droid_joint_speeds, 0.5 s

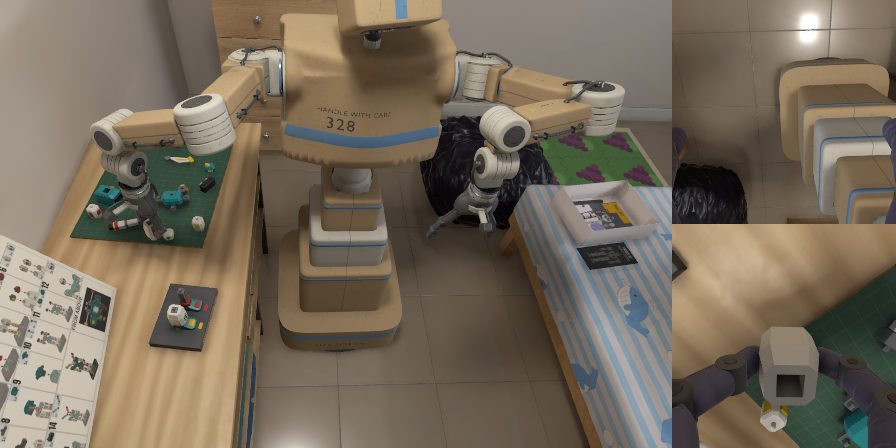R joints 109 5 104 112 69 10 -73, 267 -530 890, -1 -2 -100, -70 -71 2, 28, tips 0 -20 145, 0 24 147. L joints 115 32 -99 118 -84 19 -95, 345 220 967, 0 0 -100, 0 -100 0, 126, tips 0 75 146, 0 -74 147. Torso joints 468. Base. Camera 943 -171 1784, -61 9 -79, 6 100 7

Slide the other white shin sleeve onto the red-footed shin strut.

[0.12, -0.38, 0.19, -0.48, -0.01, 0.29, 0.02, 0.89, 0.000, 0.000, 0.000, 0.000, 0.000, 0.000, 0.00, 0.00, 0.00, 0.00, 0.00, 0.00, 0.00, 0.00, 0.000, 0.000, 0.000, 0.000, 0.000, 0.000, 0.000, 0.000, 0.000, 0.000]
